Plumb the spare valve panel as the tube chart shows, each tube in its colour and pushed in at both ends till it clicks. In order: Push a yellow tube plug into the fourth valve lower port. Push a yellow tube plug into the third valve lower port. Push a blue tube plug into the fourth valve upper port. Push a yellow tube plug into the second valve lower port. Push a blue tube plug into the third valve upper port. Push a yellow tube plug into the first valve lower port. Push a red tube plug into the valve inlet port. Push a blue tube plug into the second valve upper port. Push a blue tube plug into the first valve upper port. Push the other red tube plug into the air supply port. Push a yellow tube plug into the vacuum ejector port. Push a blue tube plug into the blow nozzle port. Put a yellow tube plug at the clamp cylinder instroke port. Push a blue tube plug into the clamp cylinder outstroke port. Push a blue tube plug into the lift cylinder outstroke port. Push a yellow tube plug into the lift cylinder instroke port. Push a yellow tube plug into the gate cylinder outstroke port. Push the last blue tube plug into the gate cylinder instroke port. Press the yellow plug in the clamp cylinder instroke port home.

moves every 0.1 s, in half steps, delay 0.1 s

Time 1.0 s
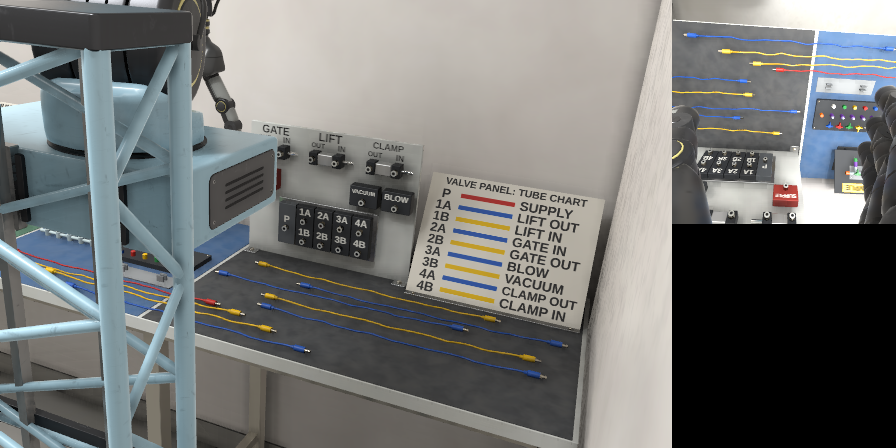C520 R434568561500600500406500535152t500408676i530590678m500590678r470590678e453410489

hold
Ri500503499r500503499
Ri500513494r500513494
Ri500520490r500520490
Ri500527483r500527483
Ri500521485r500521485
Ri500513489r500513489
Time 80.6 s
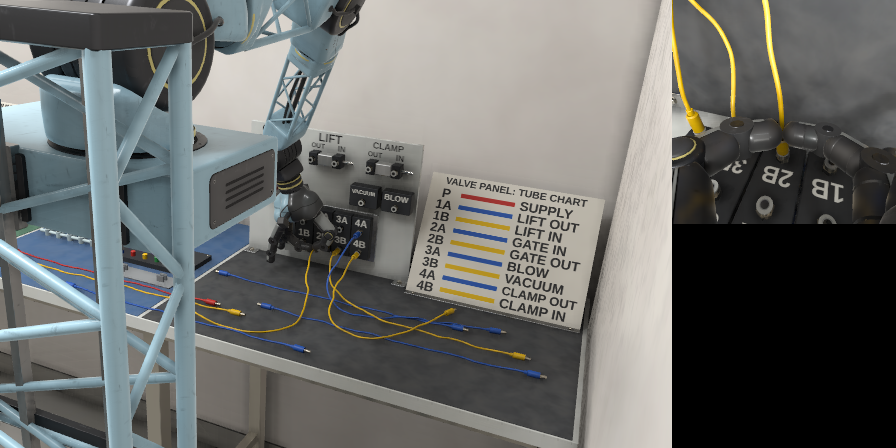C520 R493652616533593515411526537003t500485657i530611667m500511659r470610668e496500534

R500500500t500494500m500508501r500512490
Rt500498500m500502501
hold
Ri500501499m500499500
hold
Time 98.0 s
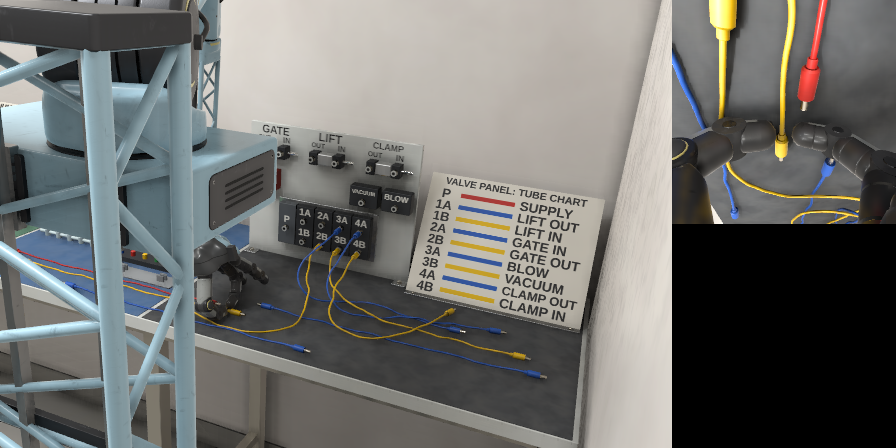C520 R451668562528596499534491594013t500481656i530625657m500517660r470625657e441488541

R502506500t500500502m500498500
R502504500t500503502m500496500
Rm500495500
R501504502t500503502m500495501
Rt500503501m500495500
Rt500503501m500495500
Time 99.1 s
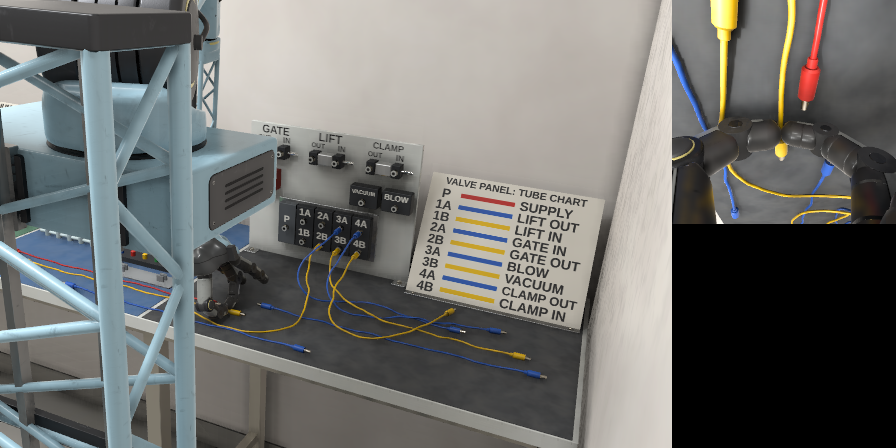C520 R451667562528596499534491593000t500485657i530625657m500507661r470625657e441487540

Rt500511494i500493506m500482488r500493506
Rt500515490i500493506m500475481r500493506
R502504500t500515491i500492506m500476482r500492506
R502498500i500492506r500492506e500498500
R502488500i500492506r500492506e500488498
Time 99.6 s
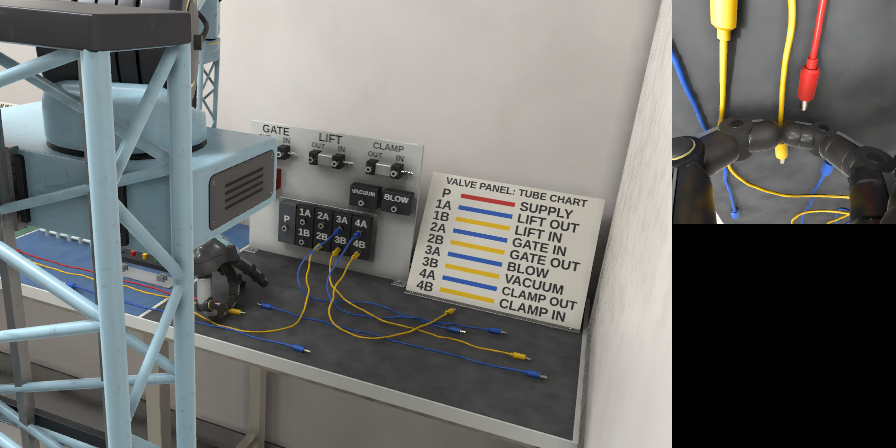C520 R451667562527596499534491593000t500486657i530617663m500506660r470617663e441487540

R502474500t500514492i500492505m500478484r500492505e503476495
R500460500t500511494i500492505m500483488r500492505e506464491
R500448500t500507496i500492505m500488492r500492505e513454489
R500446500i500492505r500492505e515450487
R502462500i500492504m500487492r500492504e513466491
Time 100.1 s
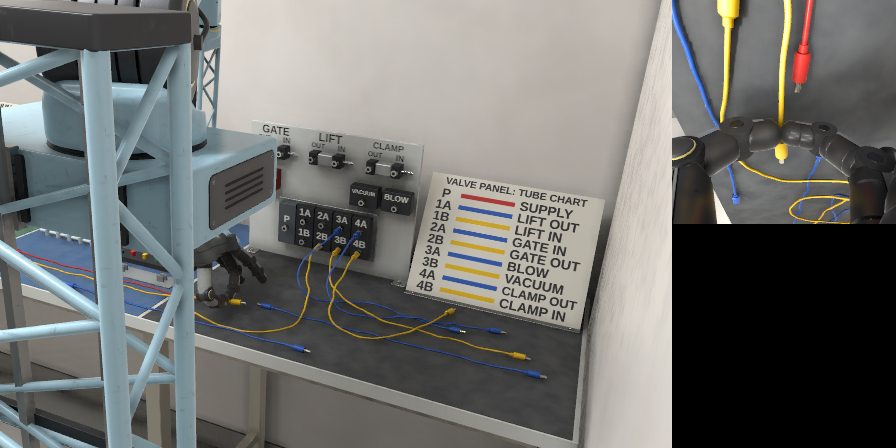C520 R451660562528596499534491593000t500486658i530605671m500506661r470605671e442481539

Ri500495502r500495502e505490497
R500500498i500497501r500497501
Ri500496501r500496501e502502500
Ri500497501r500497501
hold
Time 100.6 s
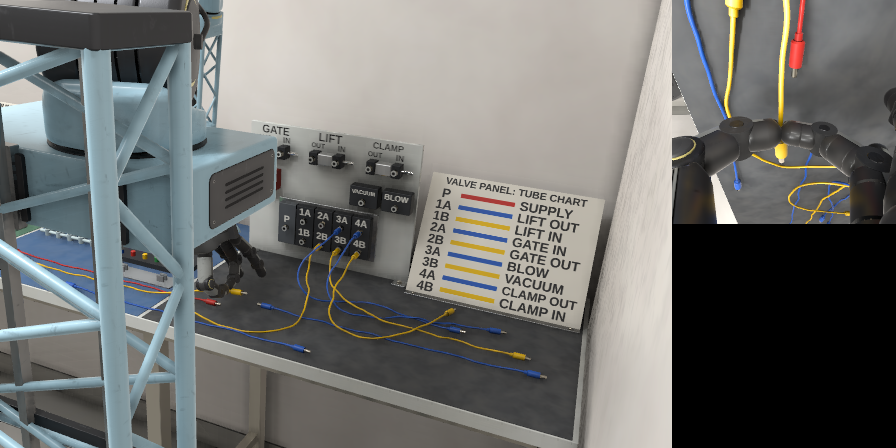C520 R451655562528596499534491593000t500486658i530596676m500507661r470596676e443476538

hold
R523494491500494500500
R552488480500486500500e510480494
R587478466500476502500t500508496m500486491
R603474459498470501500t500510495m500484490
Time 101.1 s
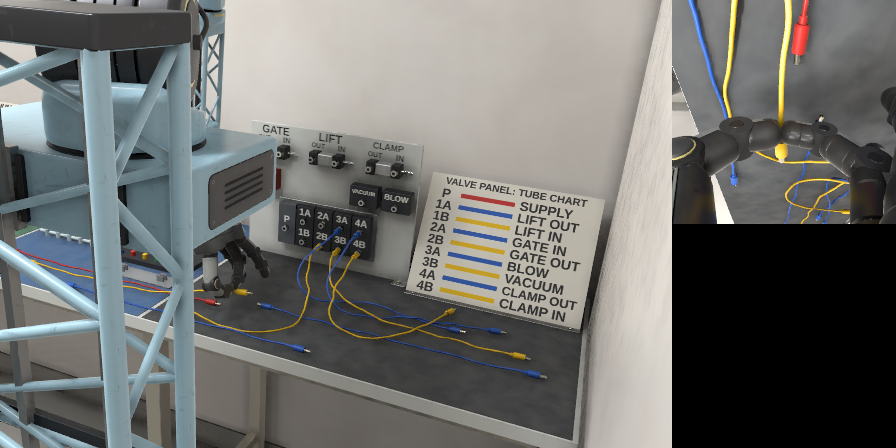C520 R455654560528596500530491595000t500486658i530594676m500507661r470594676e444474537

R589476464498474501500t500511494m500481488e480474489
R562484474498482501500t500513493m500479486e473488493
R548488481498488500500t500514491m500477483e505490497
R546490480498488500500t500516490m500475481
R550488479500488500500
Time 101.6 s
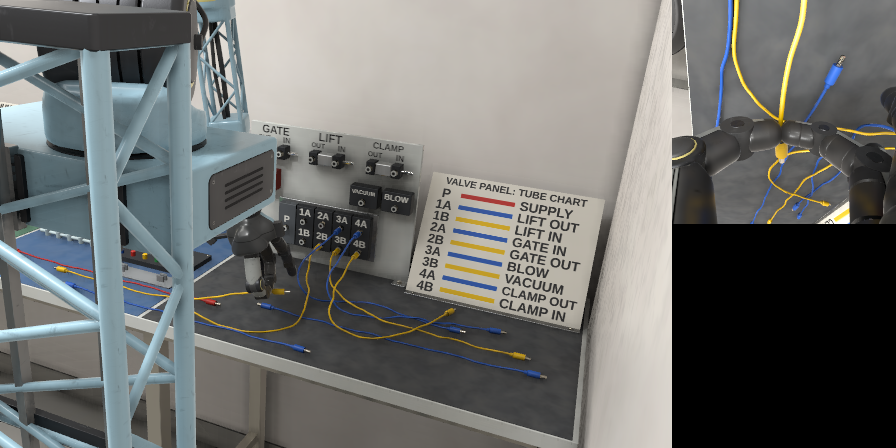C520 R474649552526597504511493599000t500486658i530594676m500506661r470594676e442469535

R555486476500484500500
R566482475500482500500
R573482470498480501500
R584480467498476501500e612478470
R597476464498472501500e619474461
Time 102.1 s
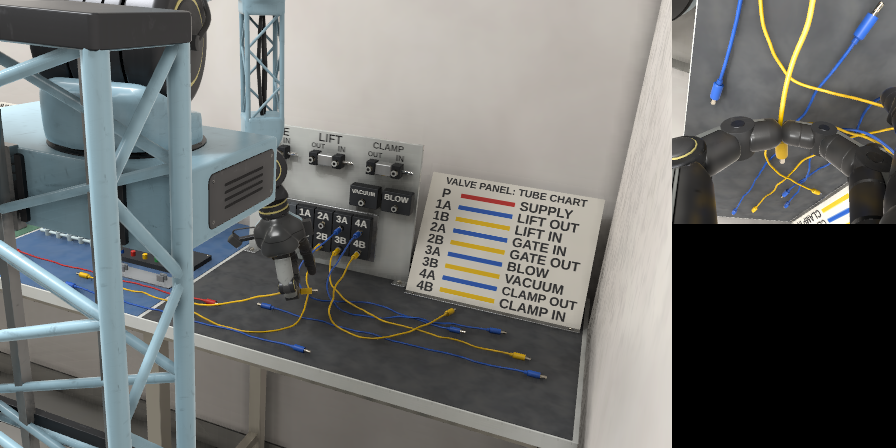C520 R489646546525597507497494600000t500487658i530594676m500506661r470594676e468463531

R603474465498466501500e616472454
R599476483496456501500e595476457
R575482512494446501500e566484467
R523494557494444501500
R473508592494448501500
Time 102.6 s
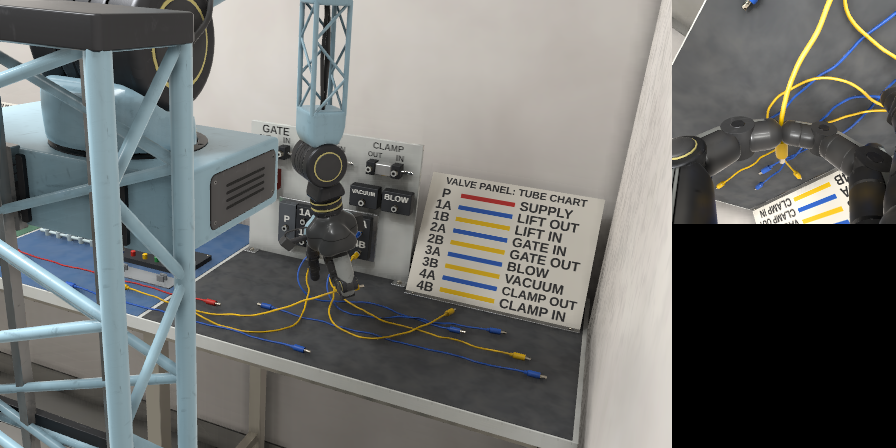C520 R512640541521597511462497593000t500487658i530594676m500506661r470594676e493458521

R436516610494456499500
R421518613496462499500
R418518610498466500500
R420520608498466500500t500512493i500499501m500479486r500499501
R420520610497464497500t500510494m500482488
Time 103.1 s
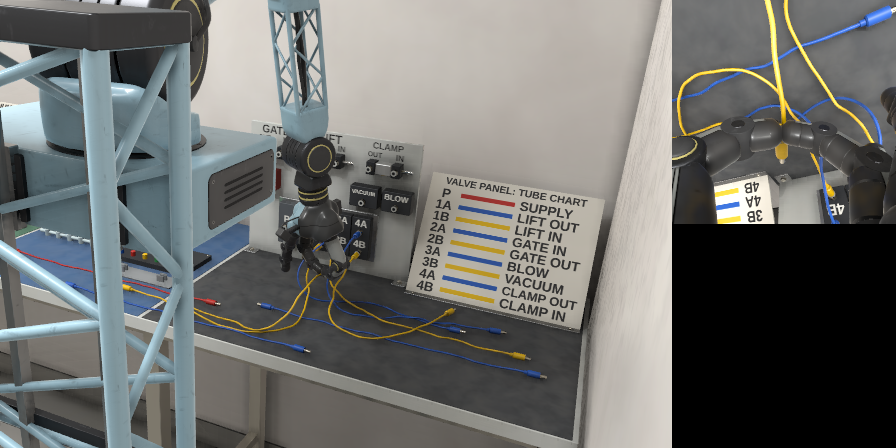C520 R499643567515598514430501571000t500487658i530594676m500506661r470594676e471464531

R418520610497464497500t500508496i500498501m500486492r500498501
R420520610499466498500t500509495i500499500m500484490r500499500
R430520609499468498500t500511493m500482487r500501500
R455522602499474498500t500510494m500483489r500501500
R477520593500482500500t500511493i500501500m500482487
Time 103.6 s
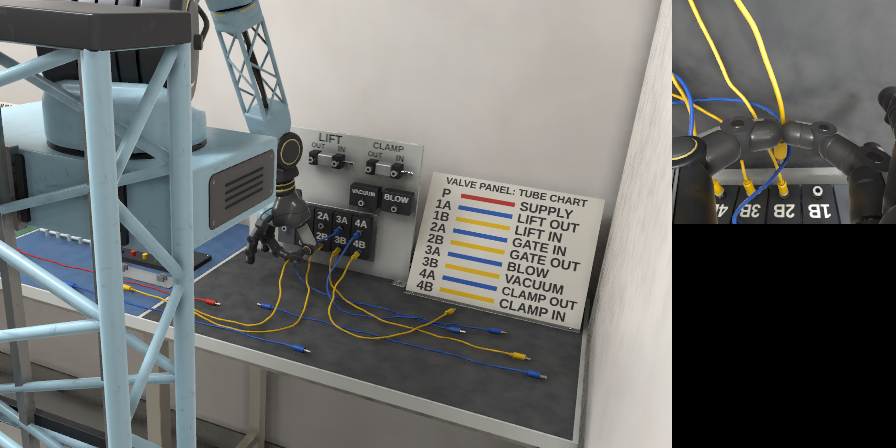C520 R480649595512598514412504547000t500486659i530593677m500506662r470593677e442479538

R500518574502492500500t500510494m500484489
R513514557t500509494m500485490
R509508529t500510494m500483489
R503502511m500484489
Rt500509494m500485490
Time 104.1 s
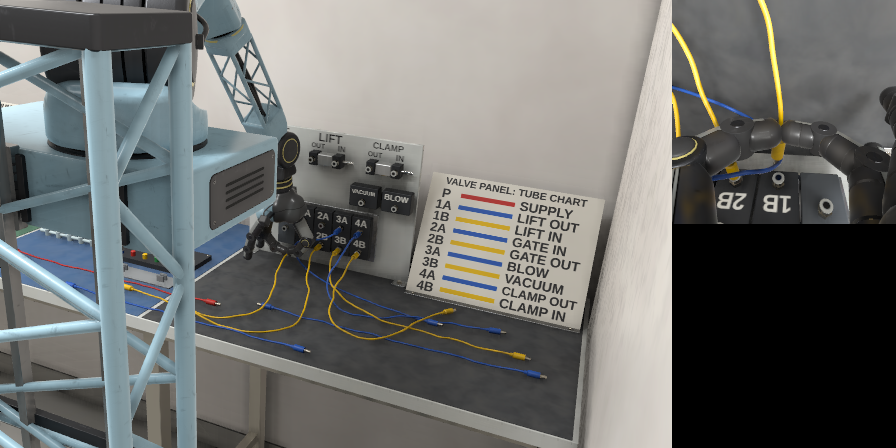C520 R478653612511598515408505540000t500486659i530594677m500506662r470594677e437493541

R502498499502498500500t500508495m500486491
Rr500500499
R500500500
Ri500501499
Rr500501500
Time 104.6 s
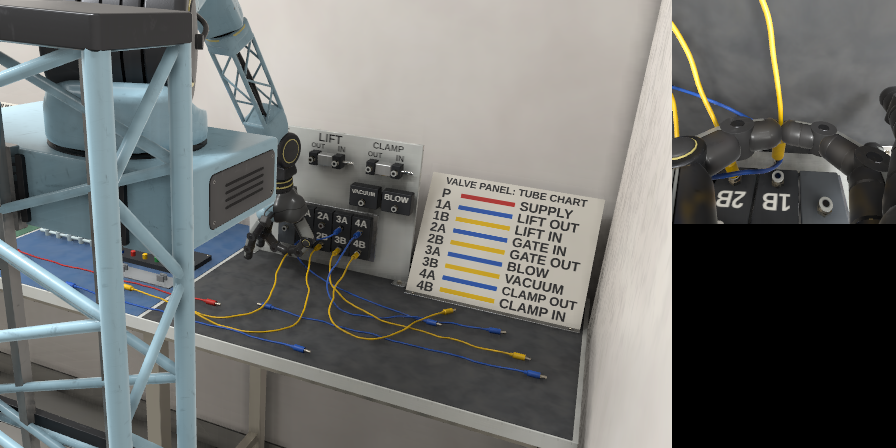C520 R478653613511598516408504539000t500486659i530594677m500506662r470593677e438492541

R501498502498498500500
R508494508493490502500
R513492515489484503500
R516492520489486503500t500509494m500485490e505522503
R512496519493492502500t500511494m500483489e495524503
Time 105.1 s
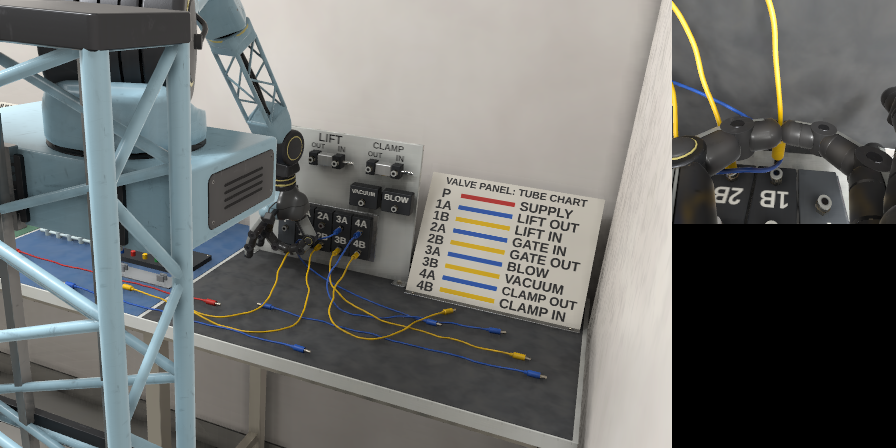C520 R480652614509599512406505533000t500486659i530595676m500506662r470594676e440493542

R504500517t500510494i500499501m500484489
R505504514t500508495m500486491
R505502512
R504500507t500510494m500484489
R502496507t500511493i500501500m500482487
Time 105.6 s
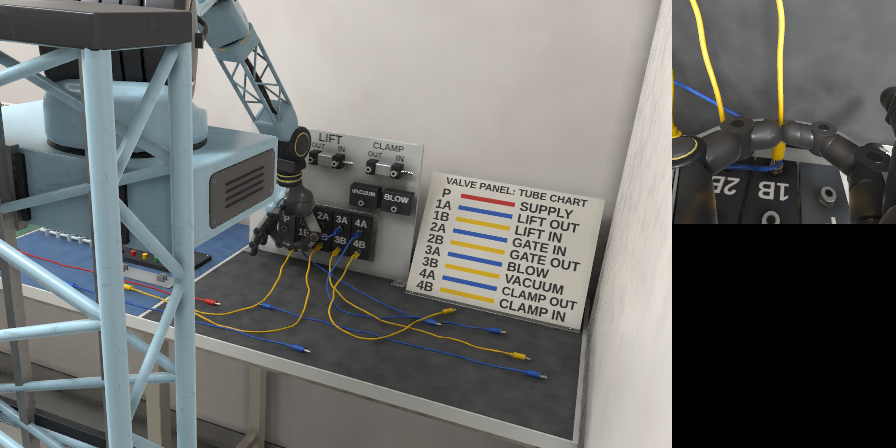C520 R481652618508599509405505530000t500486659i530594677m500506662r470594677e439498542

R502498507t500513492m500479486
Rt500514491m500477484
Rt500515490m500475482
Rt500516489m500474480
hold
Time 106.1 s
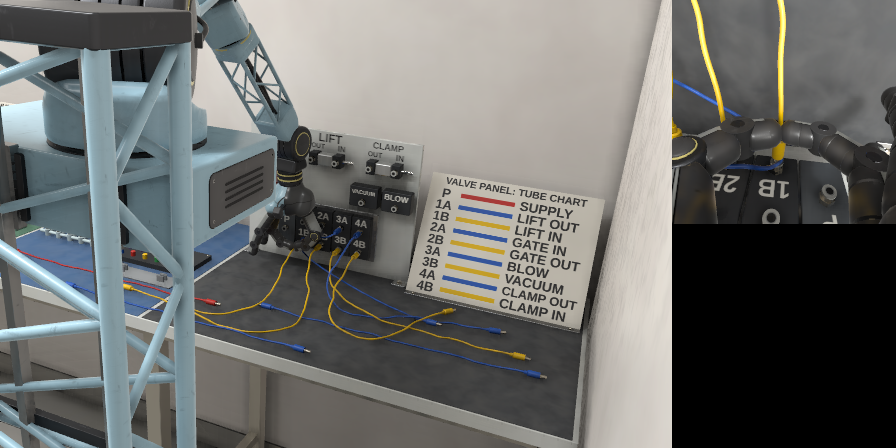C520 R481652619508599510405505530000t500487659i530595677m500506662r470594677e440499542

R503498503
R506496510504500499500
R508496516507500498500
R509494521507500498500
R511496523
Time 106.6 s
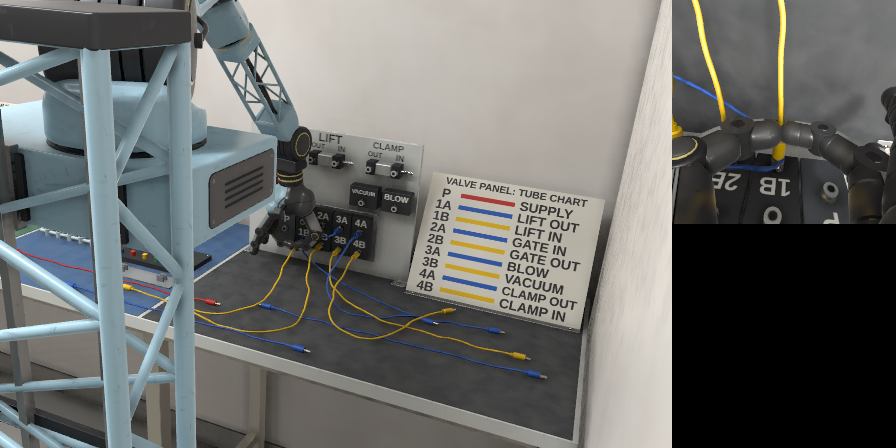C520 R482652619508599511405504530000t500487659i530595677m500506662r470594677e440498542

R509496521
Rm500474481
R504496509
R500496500
R500496498
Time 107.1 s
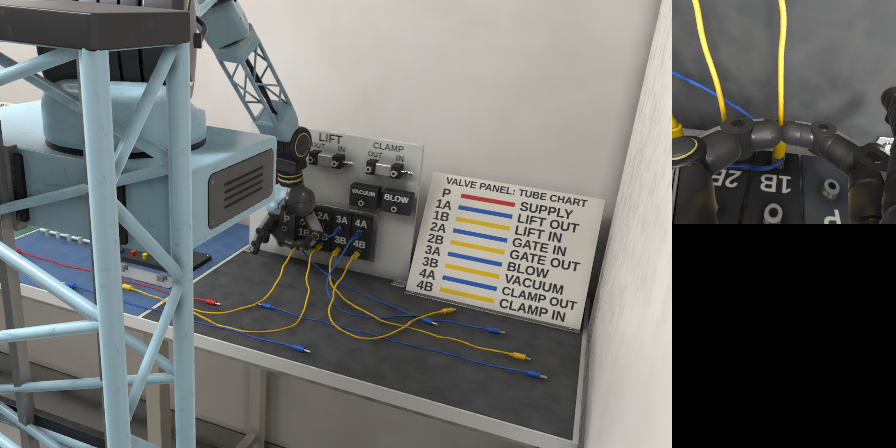C520 R482652620509599513405505530000t500486659i530595677m500506662r470594677e440498542

hold
R502498500
hold
hold
R503498505
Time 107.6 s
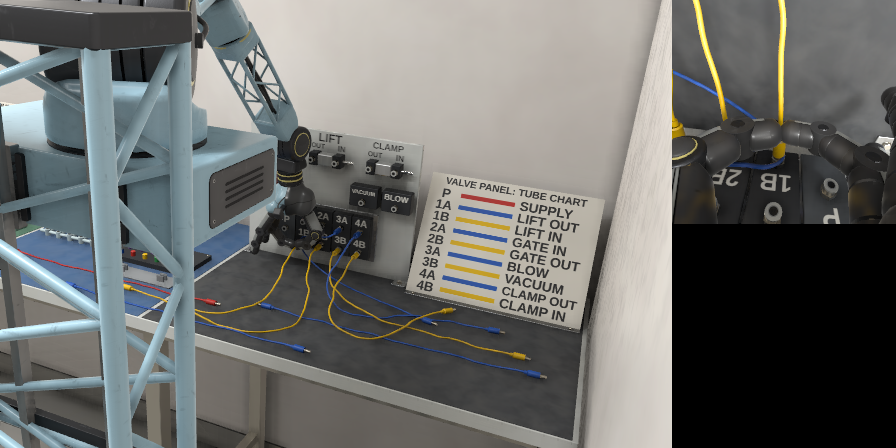C520 R482651620509599513405505530000t500487659i530595677m500506662r470594677e439497542

R504498507
R505498512
R507498514
R507498514
hold
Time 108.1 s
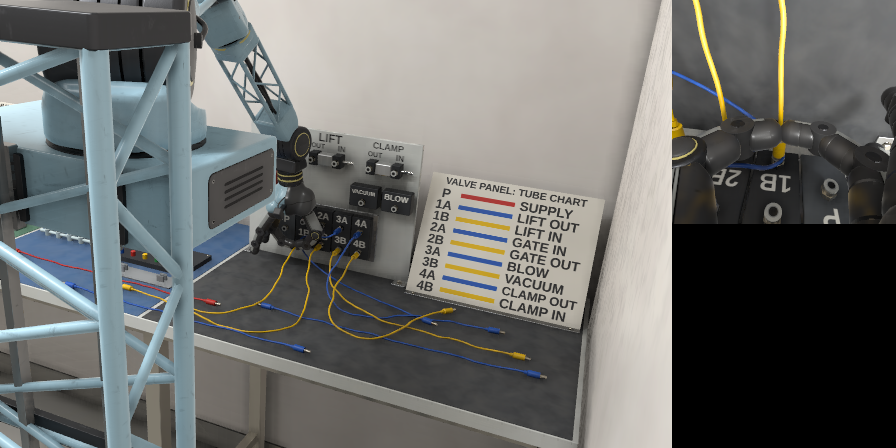C520 R482652620509599513405505530000t500487659i530595677m500506662r470594677e439498542

R504498509
R501498502
hold
R501498502
hold
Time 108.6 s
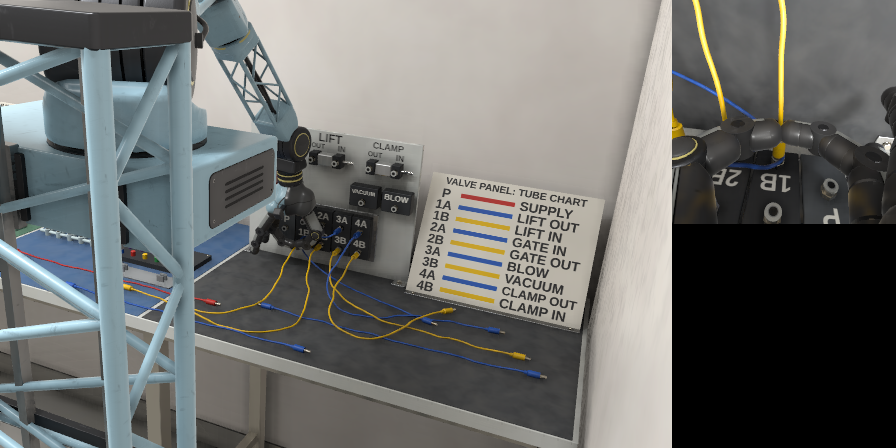C520 R482652620509599513405505530000t500487659i530595677m500506662r470594677e439498542

hold
R500498498t500517489
R499498496
R499500494
R498500493t500514491i500499500m500478484r500499500
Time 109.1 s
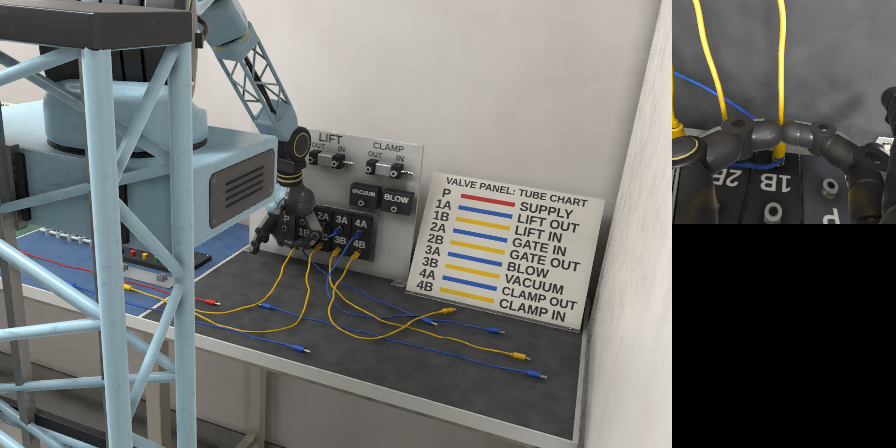C520 R482651619509599513405505530000t500487659i530595677m500506662r470594677e439497542

R496498491
R497498489t500515490m500476482
R497500489t500517489m500474480r500501500
R495500486e506490499
R494500484
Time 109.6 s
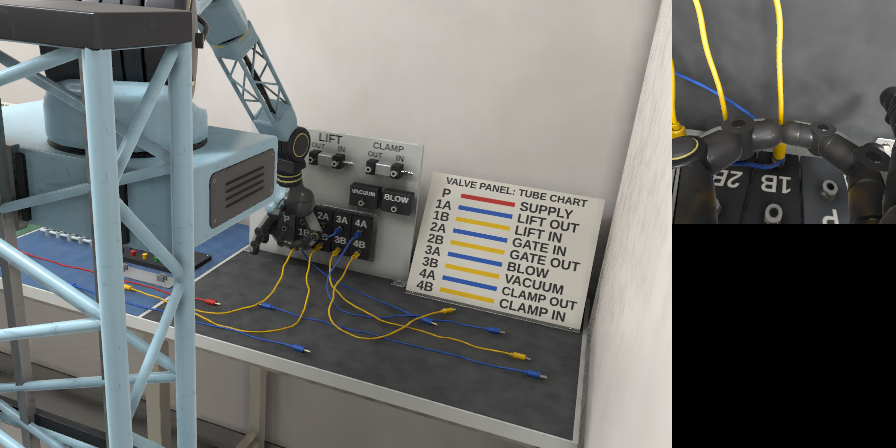C520 R482651619509599513405505530000t500487659i530594677m500506662r470594676e439496542

R495498486
R496500491t500515490m500476482
R498500493t500512492i500498501m500481487r500497501
Rt500508495i500497501m500486491
Ri500499500r500499500
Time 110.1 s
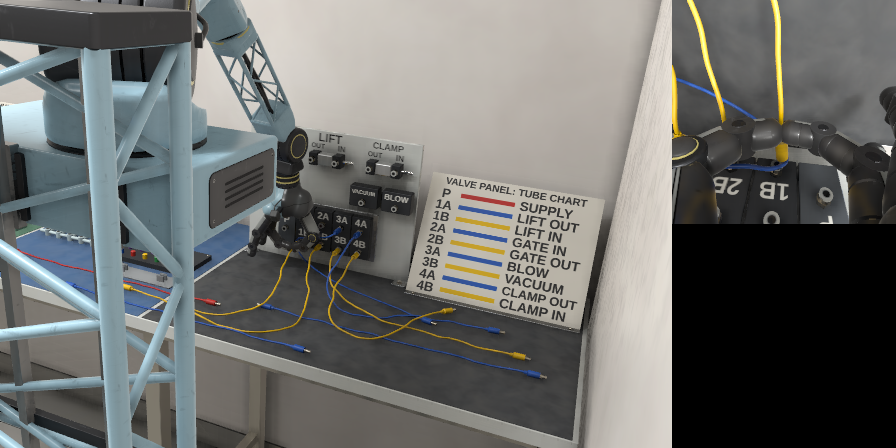C520 R481651616509599513405505530000t500487659i530593677m500506662r470593677e439494542

hold
Ri500502499r500502499
R499500498
R495498486
R490498473501502502500i500501500
R488496464501504502500
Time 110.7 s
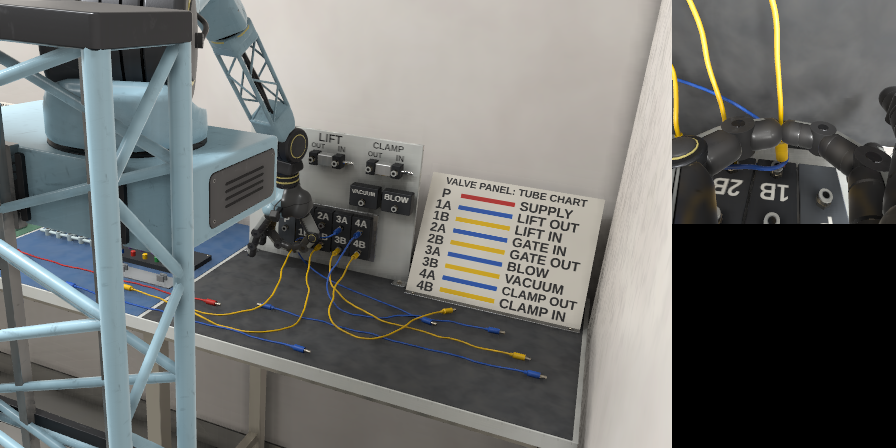C520 R480651615509599513405505530000t500487659i530593677m500506662r470593677e439493542

R487496462501506502500r500501500
R485496461501504502500
R483496459501504502500t500509494
R481494458501506502500
R477494457501506502500
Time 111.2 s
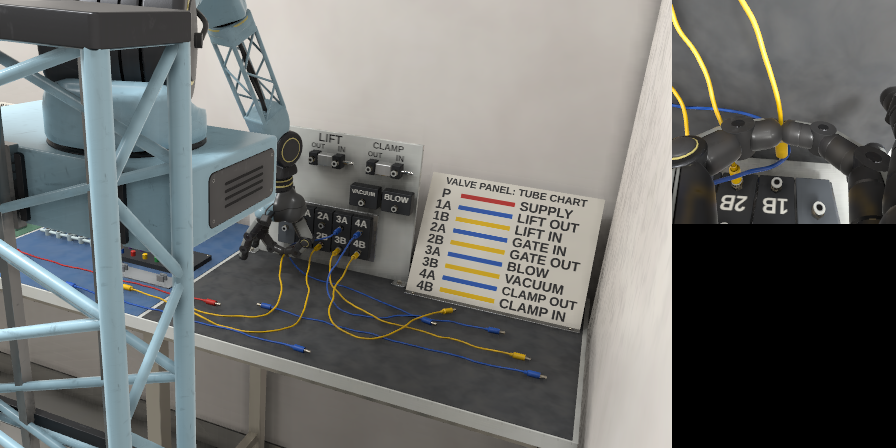C520 R477651605507599515406502534000t500487659i530594677m500506662r470595676e440485540

R478494462e512470493
R481496467500504502500
R491496479
hold
hold
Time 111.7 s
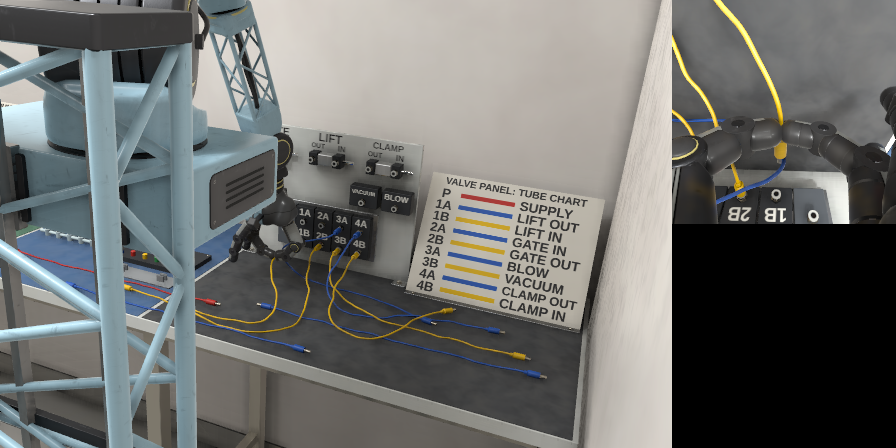C520 R472649597507599516407500537000t500487659i530594677m500506662r470595676e442479538

hold
hold
R500500500
R499500498
R498502481
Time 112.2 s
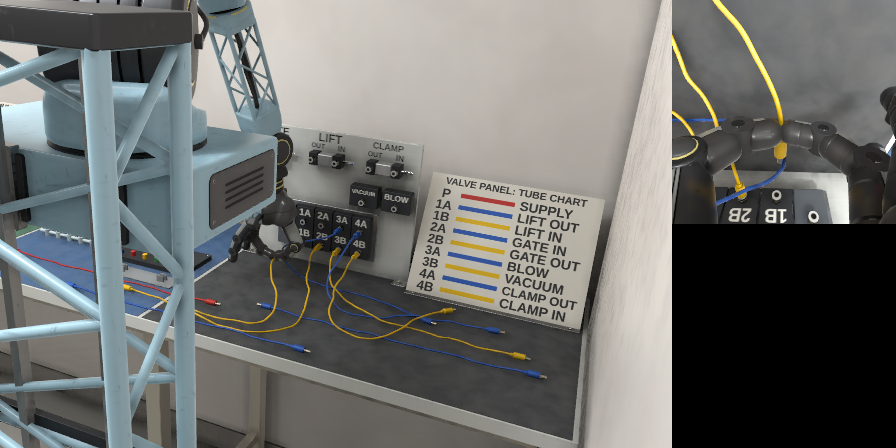C520 R472649596506599515407500537000t500487659i530594677m500506662r470595676e442479538

R497504462
R498504450
R494500449
R491478461
R483454477498500501500
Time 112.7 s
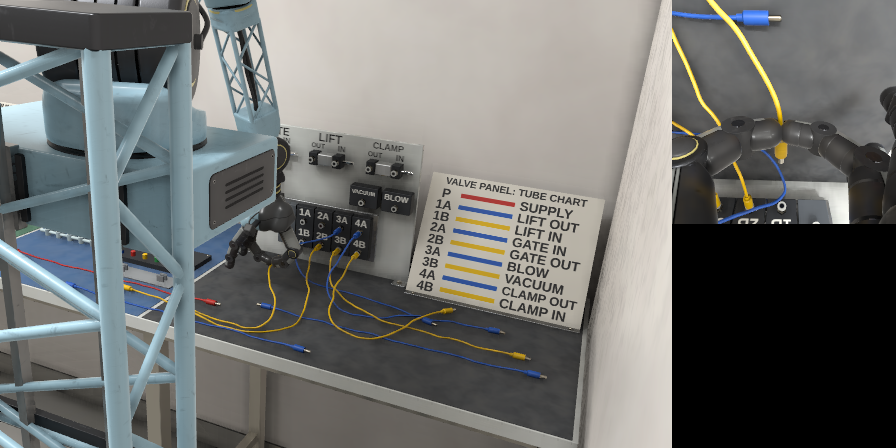C520 R471650588506599515407500537000t500487659i530594677m500506662r470595676e447475537

R479434503t500510494m500484490
R478432521496500501500e443460480
R485442536t500511493m500482488e446476485
R492458539498500501500t500513492m500479486e453490491
R496480526t500514491m500477484e470500497
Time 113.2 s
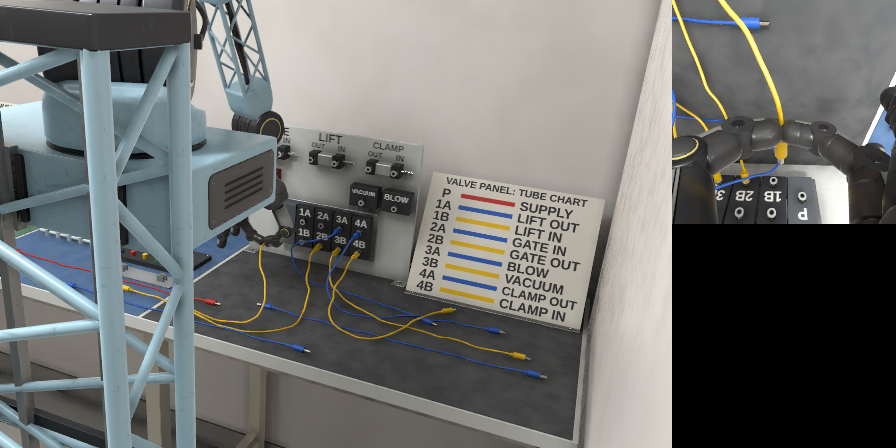C520 R467636589506599514407500537000t500487659i530594677m500506662r470595676e439464533

R497492512t500511493i500499500m500482488r500498501e488502499
R500500500t500510494m500484490e500500500
Rt500509494m500485490r500499500
R501500502i500501500
R505506522499500498500r500501499
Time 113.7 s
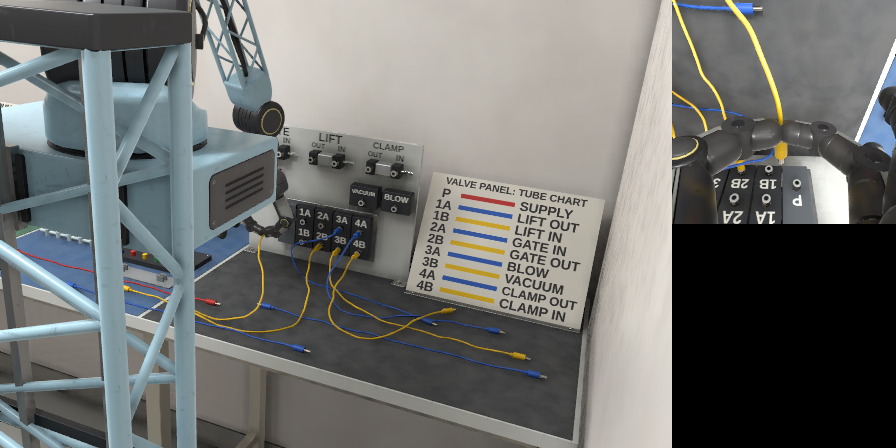C520 R466633592505599513407500537000t500487659i530593677m500506662r470593677e435464532

R509510546
R512514569497500497500
R516516580497502497500r500501500
R516520580497502495500e478576521
R517524572497500495500t500510494m500484490
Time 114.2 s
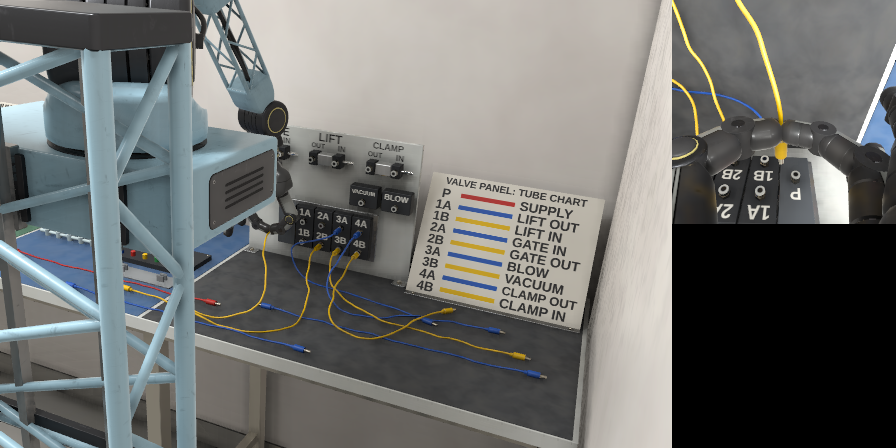C520 R469636604507599511407502538000t500487659i530594677m500506662r470594676e429475536

R519532556
R521538540t500509494m500485490
R523536522t500510494m500484490
R523528508
R519524496
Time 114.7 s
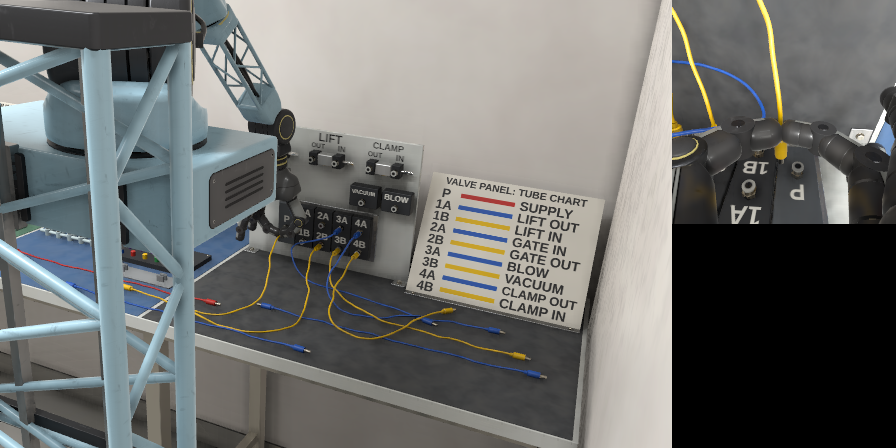C520 R474644618509599509408505538000t500487659i530594677m500506662r470595676e430492540

R518520492t500509494m500485490
R521522491
R523520491
R521520491
R518518492e518508502
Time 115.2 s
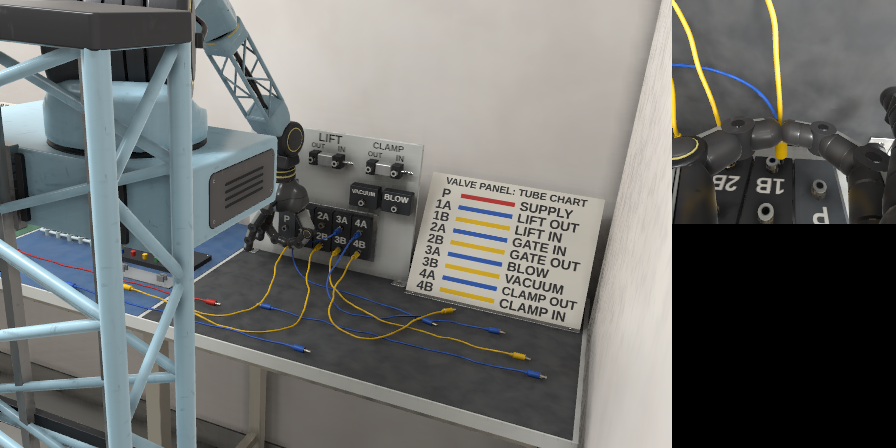C520 R479650616509599509408505538000t500487659i530594677m500506662r470595676e434496541

R512512495e516504502
hold
hold
hold
hold
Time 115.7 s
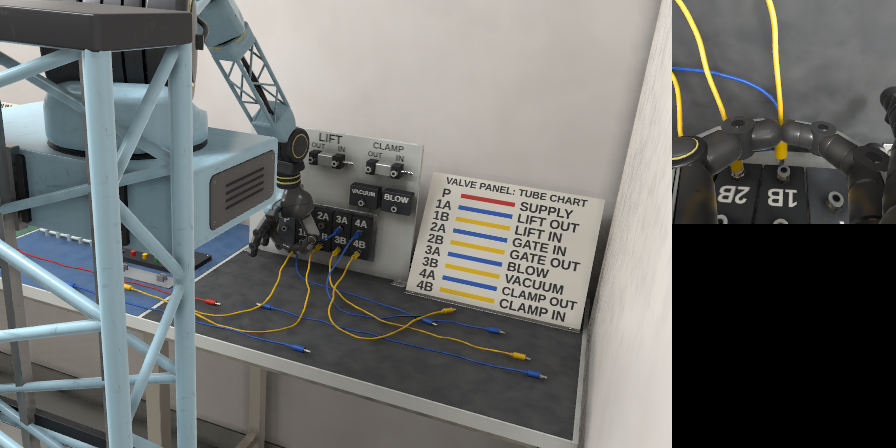C520 R481652615509599510408505538000t500487659i530594677m500506662r470595676e437497542

hold
R499496506502502500500
R497494514502504499500
R500496516
R503502513500502500500
